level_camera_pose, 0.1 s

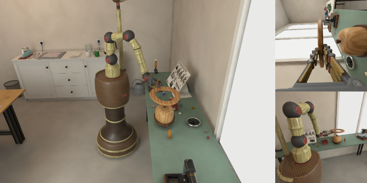R 157 806 1529, 34 1 -94, -1 100 1, 18. Base. Camera 1083, -1 48 88, 100 3 0
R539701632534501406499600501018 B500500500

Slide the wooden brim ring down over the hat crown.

R539705632534500406500600500007
